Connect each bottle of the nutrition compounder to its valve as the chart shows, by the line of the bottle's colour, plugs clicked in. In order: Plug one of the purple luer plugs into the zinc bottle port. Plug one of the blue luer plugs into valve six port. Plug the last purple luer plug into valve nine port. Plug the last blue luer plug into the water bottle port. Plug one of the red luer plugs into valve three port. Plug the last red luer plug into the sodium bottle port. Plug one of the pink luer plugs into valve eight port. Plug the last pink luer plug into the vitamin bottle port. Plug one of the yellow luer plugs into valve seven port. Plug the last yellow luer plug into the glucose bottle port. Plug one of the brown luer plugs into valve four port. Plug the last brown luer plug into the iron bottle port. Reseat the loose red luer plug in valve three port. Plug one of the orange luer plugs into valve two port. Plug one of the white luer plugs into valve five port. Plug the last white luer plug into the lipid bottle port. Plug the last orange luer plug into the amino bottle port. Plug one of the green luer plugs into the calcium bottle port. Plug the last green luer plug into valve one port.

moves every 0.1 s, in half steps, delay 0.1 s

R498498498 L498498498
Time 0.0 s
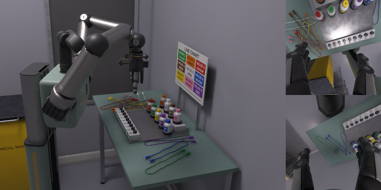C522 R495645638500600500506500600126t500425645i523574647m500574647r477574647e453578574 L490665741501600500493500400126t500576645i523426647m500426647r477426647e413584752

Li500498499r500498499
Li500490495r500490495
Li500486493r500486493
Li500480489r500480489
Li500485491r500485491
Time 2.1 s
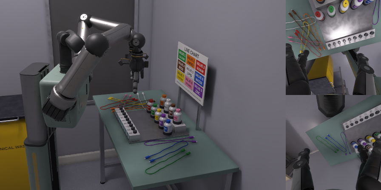C522 R495646638499600500506500600126t500426645i523603629m500571647r477603629e454579574 L490666741501600500493500400126t500574645i523398629m500428647r477398629e414585753

R498506498t500511500m500490500 Lt500489500m500510500
Rt500510500m500490500 Lt500491500m500510500
Rt500508500m500489500 Lt500492500m500511500
Rt500506499m500489499 Lt500494500m500511500
Rt500506499m500489499 Lt500494499m500511500
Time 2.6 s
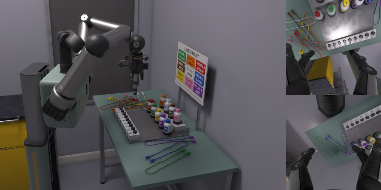C522 R495648638499600500506500600100t500439646i523603629m500557647r477603629e453579574 L490667741501600500493500400101t500561646i523398629m500443647r477398629e414585753

Rt500506499m500489498 L497498496t500494499m500511498
R495498497t500507500m500489495 L495496497t500493499m500511493
R495498495t500508500m500489490 Lt500492499m500511489
Rt500509500m500489487 Lt500491500m500511487
Rt500509496m500490489 Lt500491497m500510490
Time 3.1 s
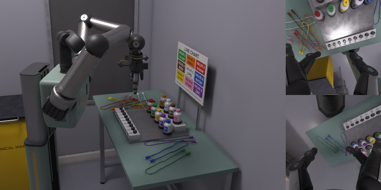C522 R494648637499600500506500600074t500448645i523603629m500539642r477603629e453579573 L489667741501600500493500400074t500552645i523398629m500461641r477398629e413585753

Rt500509493m500490493 Lt500490494m500510494
Rt500509490m500490497 Lt500491490m500510497
R498500498t500509488m500494499 Lt500490488m500506499
Rt500510489m500495500 Lt500491489m500505500
Rt500510493m500495500e506496497 L497498496t500491493m500505500e505496505
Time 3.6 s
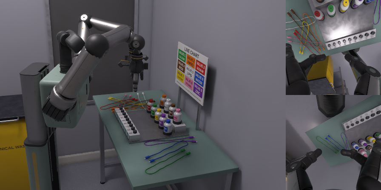C522 R494648637499600500506500600043t500464634i523603629m500524630r477603629e453579573 L489667741501600500493500400042t500536634i523398629m500476631r477398629e413585753

Rt500508497e509492494 Lt500492497e505492507
R498500498t500507500e513490494 Lt500493499e508488509
Rt500506501e515490493 Lt500494500e508488511
Rt500502500e517486491 L498500498t500498500e508486513
Rt500504499i500499501m500495498r500499501e519484491 Lt500497499i500502502m500505498r500502502e511484514
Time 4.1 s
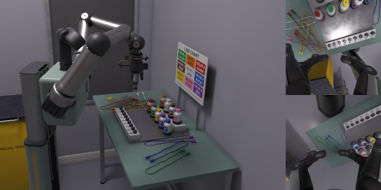C522 R494648637499600500506500600027t500474629i523603629m500520630r477603629e457576571 L490667741501600500493500400028t500526629i523398629m500480630r477398629e415582756

Rt500501500i500499500m500500501r500499500e519482491 Lt500499500i500499500m500501500r500499500e511482514
R497500496t500504500m500501500e521482490 Lt500496500m500499500e513480516
Rt500503499i500499501m500496499r500499501e523480492 Lt500496499i500501501m500504498r500501501e513478516
R498500498t500503500i500504496m500501500r500504496e523480494 Lt500499500i500501500m500499500r500501500e515476516
Ri500504496r500504496e521478494 Lt500499500i500499499m500498501r500499499e515476516
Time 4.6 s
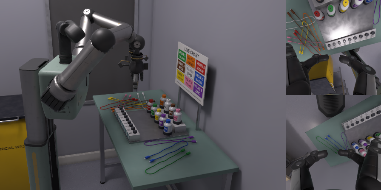C522 R494648637499600500506500600023t500477629i523599632m500518630r477599632e461571569 L490667741501600500493500400023t500523629i523398630m500482630r477398630e417577759

Re521478494 Lt500499501m500497502e515476516
Ri500504497r500504497e519480495 Li500496496r500496496e517478513
Re520480497 L495498497i500497497r500497497e517476513
Ri500504497r500504497e520480499 Le517476513
Ri500501499r500501499e520480499 Li500497497r500497497e519476513
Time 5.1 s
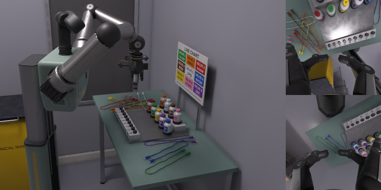C522 R494648637499600500506500600022t500479629i523602630m500519630r477602630e466565567 L489667741500600500493500400023t500521629i523399631m500481631r477399631e421571763

Re518478499 Le519476513
Re518478501 Le518476511
Ri500501499r500501499e518480501 Le518478511
Re516480501 Le518480511
Re514484502 L496496499e516482507
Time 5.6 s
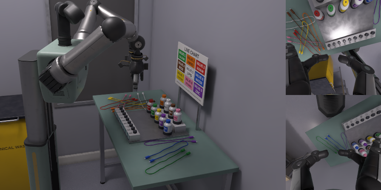C522 R494648637499600500506500600022t500479629i523601631m500519630r477601631e471559567 L489667741501600500493500400023t500521629i523400631m500481631r477400631e425564766

Re513486502 Le513484506
Re509490503 L497496496e513488504
R496496499e507492503 Le511492504
Re507494503
hold
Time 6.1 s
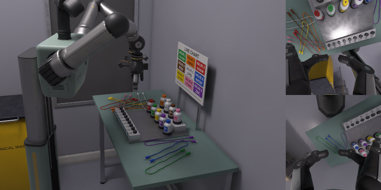C522 R494648637499600500506500600022t500479629i523601631m500519630r477601631e474555567 L489667741501600500493500400023t500521629i523400631m500481631r477400631e428560768

hold
R497498496
hold
hold
R499500494500498500500
R506514475502484502500
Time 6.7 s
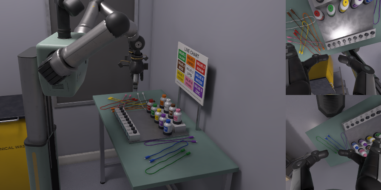C522 R494648637499600500506500600022t500479629i523601631m500519630r477601631e474555567 L489667741501600500493500400023t500521629i523400631m500481631r477400631e428560768

R514532451502468502500
R519544434503452504500
R521546425501444506500
R523548421501438508500e499514462
R525550421501436506500e498512468
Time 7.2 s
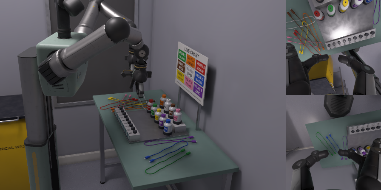C522 R499657624496600501473498596022t500479629i523601631m500519630r477601631e475559557 L489667741501600500493500400023t500521629i523400631m500481631r477400631e428560768

R524552419499438506500e499514474
R524554415499438506500
R527556410497436507500
R529556410497436507500e514538477
R529556412497438505500e517554469
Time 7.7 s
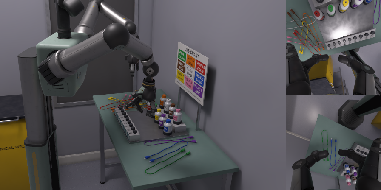C522 R506672602489599496423494564022t500479629i523601631m500519630r477601631e475564550 L489667741501600500493500400023t500521629i523400631m500481631r477400631e428560768

R527558410495438505500e515556469
R525556410495438505500e513548480
R525556412495438505500e511544482
R524556419492438503500e509544480
R525556421492436501500e508552478
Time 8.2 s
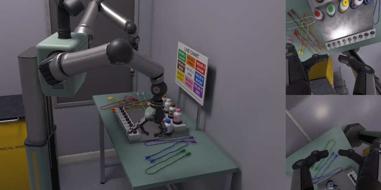C522 R516690575489598485401490505022t500479629i523601631m500519630r477601631e479580540 L489667741501600500493500400023t500521629i523400631m500481631r477400631e428560768

R522554429492440501500e505544481
R520554438494444501500e503546481
R512550455496458499500e504544487
R505544473496474499500e505538493
R502526487498488498500e504524497
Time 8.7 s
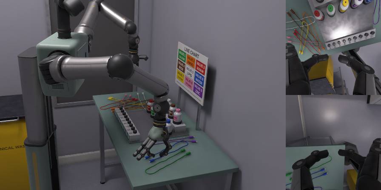C522 R521703560497597477409488461022t500479629i523601631m500519630r477601631e479590536 L490667741501600500493500400023t500521629i523400631m500481631r477400631e428560769

R499508496e502510500
Re500502498
hold
hold
hold
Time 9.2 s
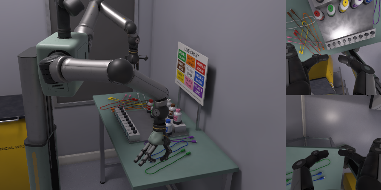C522 R522707558499597476411488456022t500479629i523601631m500519630r477601631e479593535 L489667741501600500493500400023t500521629i523400631m500481631r477400631e428560769

B500499505
B500498515
B501496526
B501494536
B501492545
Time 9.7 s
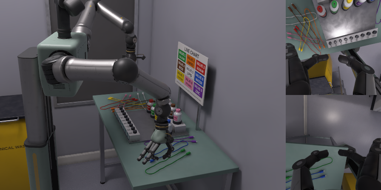C522 R528707566500597476414488450022t500479629i523601631m500519630r477601631e487593540 L482667746501600500500500400023t500521629i523400631m500481631r477400631e419560769

B502491553
B503491560
L498498498 B502490567
B502488572
B503488575
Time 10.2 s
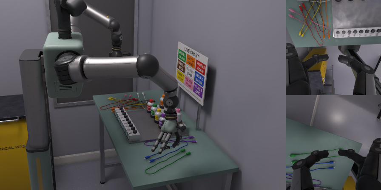C522 R543707595506597477429488431022t500479629i523601631m500519630r477601631e509593559 L456667759500600500524500403023t500521629i523400631m500481631r477400631e388560766

B503488578
B503488579
B503487580
B503488576
B502488571
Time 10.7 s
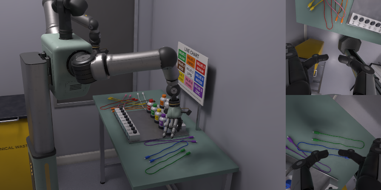C522 R550707630512597479450488414022t500479629i523601631m500519630r477601631e526593584 L423667765500600500549500413023t500521629i523400631m500481631r477400631e359560756

B502489568
B502490562
B502492554
B501493546
B501494537
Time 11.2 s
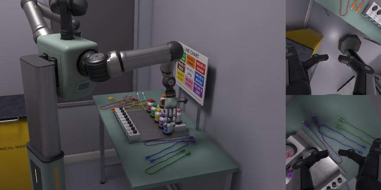C522 R549707662517597482471488405022t500479629i523601631m500519630r477601631e536593613 L393667763500600501568500427023t500521629i523400631m500481631r477400631e333560739

B501495526
B501497516
hold
hold
hold
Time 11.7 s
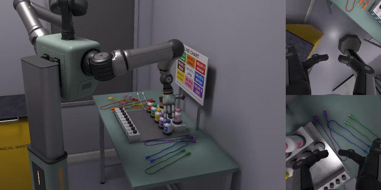C522 R548707671518597484478488403022t500479629i523601631m500519630r477601631e539593624 L385667761500600501573500432023t500521629i523400631m500481631r477400631e325560731

hold
R521482504
R547476514
R573512524e498532521
R588558529500498500500e495574539
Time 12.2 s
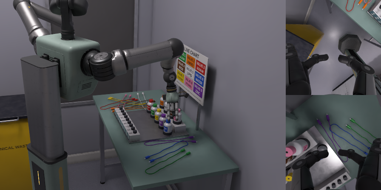C522 R557706675518597484478488403022t500479629i523601631m500519630r477601631e538595625 L385667761500600501573500432023t500521629i523400631m500481631r477400631e325560731

R586584526e488592547
R579590525e479596552
R553580515e477588545
R530566507500498498500e474578535
R513536502e481546522
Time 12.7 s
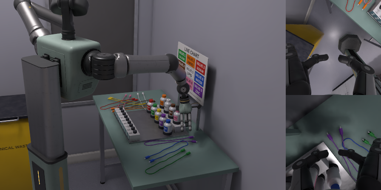C522 R574726681517597483479487403022t500479629i523601631m500519630r477601631e535614635 L386667761500600501573500432023t500521629i523400631m500481631r477400631e325560731

R502512498e492516510
hold
hold
hold
hold
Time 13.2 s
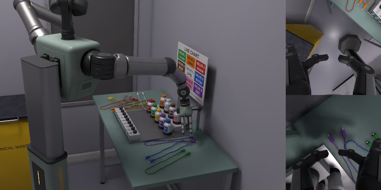C522 R575730681518597483480487403022t500479629i523601631m500519630r477601631e533619638 L385667761500600501573500432023t500521629i523400631m500481631r477400631e325560731

hold
R498498498
hold
hold
hold
R513514492502496500500
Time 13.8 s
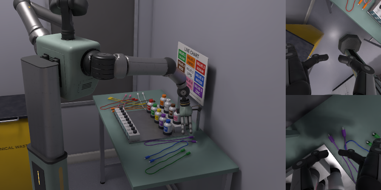C522 R575730681518597483479487403022t500479629i523601631m500519630r477601631e532619638 L385667761500600501573500432023t500521629i523400631m500481631r477400631e325560731

R526532487502492500500
R526546485500490500500e482552511
R519548491500490500500
R509542492
R501530496
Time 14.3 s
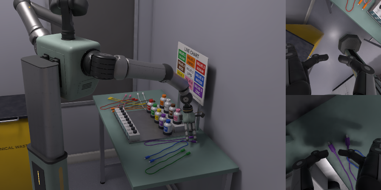C522 R581741679519597485487487402022t500479629i523601631m500519630r477601631e529630640 L385667761500600501573500432023t500521629i523400631m500481631r477400631e325560731

R498518498
R497510496
R499502496
hold
hold
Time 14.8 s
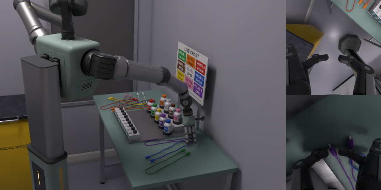C522 R581744679519597485487488402022t500479629i523601631m500519630r477601631e527633641 L385667761500600501573500432023t500521629i523400631m500481631r477400631e325560731

hold
hold
hold
R497496494
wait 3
R499500496
R499506494
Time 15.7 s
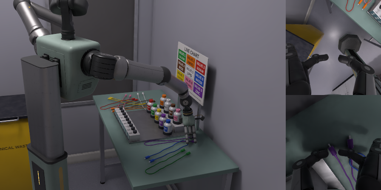C522 R581744679519597485487488402022t500479629i523601631m500519630r477601631e527633641 L385667761500600501573500432023t500521629i523400631m500481631r477400631e325560731

R499508492
R499510494
R499508496
R497496496t500499501
hold
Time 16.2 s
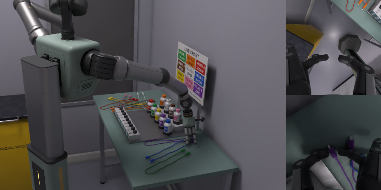C522 R581746679519597485487488402021t500480628i523601631m500519630r477601631e526635642 L385667761500600501573500432023t500521629i523400631m500481631r477400631e325560731

Rt500498501
R499498496
hold
Rt500499501
Rt500502500m500498500
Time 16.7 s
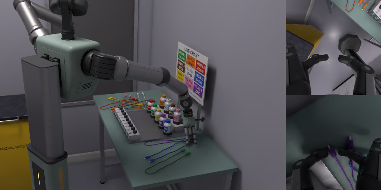C522 R581745679519597485487488402023t500479629i523601631m500519630r477601631e526634641 L385667761500600501573500432023t500521629i523400631m500481631r477400631e325560731

R497500496t500505500m500495500
R497502496
R497502496t500504500m500495500
Rt500503500m500495500
Rm500495500
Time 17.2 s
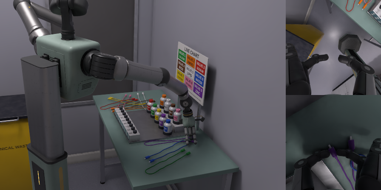C522 R581746679519597485487488402013t500483629i523601631m500514630r477601631e526635642 L385667761500600501573500432023t500521629i523400631m500481631r477400631e325560731

Rt500498500m500499500
Rt500505497i500499500m500490494r500499500
R497498494t500511493i500497503m500482487r500497503
R497490494t500515490i500494505m500477482r500494505
R499478496i500494505m500480486r500494505
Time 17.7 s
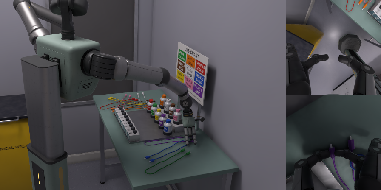C522 R581745679519597485487488402007t500484628i523597634m500509628r477597634e527634641 L385667761500600501573500432023t500521629i523400631m500481631r477400631e325560731

R499462496t500515492i500493505m500480488r500493505
R497456494t500511495i500493505m500485492r500493505
R497468496t500508496i500494504m500490495r500494504
Rt500507496
Ri500501499r500501499
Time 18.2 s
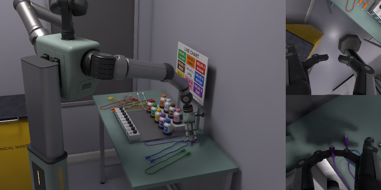C522 R580738679519597485487488402007t500485628i523586642m500510630r477586642e531627638 L385667761500600501573500432023t500521629i523400631m500481631r477400631e325560731

hold
hold
R495494495
R472476489500500502500
R444452481503504504500
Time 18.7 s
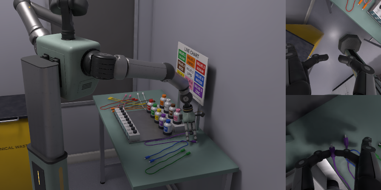C522 R579737678519597485487487402007t500485628i523584643m500510630r477584643e531627637 L385667761500600501573500432023t500521629i523400631m500481631r477400631e325560731

R421442477504514510500m500488493
R409442477505524517500
R399444481508532523500t500509494m500486491
R398452485509538527500t500511493m500483489
R395456490513542530500t500513492m500481488
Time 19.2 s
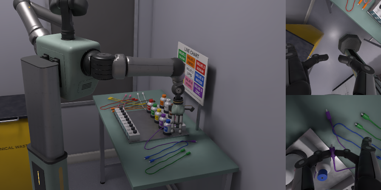C522 R556722673503599488469490405007t500485628i523584643m500510630r477584643e541615621 L385667761500600501573500432023t500521629i523400631m500481631r477400631e325560731

R398458496518546531500t500514491m500479486
R405464500520548531500t500516489m500477483
R414470505523548528500
R425474513527548526500t500517489m500475482
R434478520529550525500e498518419
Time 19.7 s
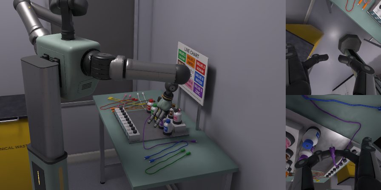C522 R529712675477597512434493425006t500486628i523584643m500510630r477584643e544616599 L385667761500600501573500432023t500521629i523400631m500481631r477400631e325560731

R447482523530550523500
R456484526532550519500
R465488531533550517500
R476490535535548512500
R487492539536548508500
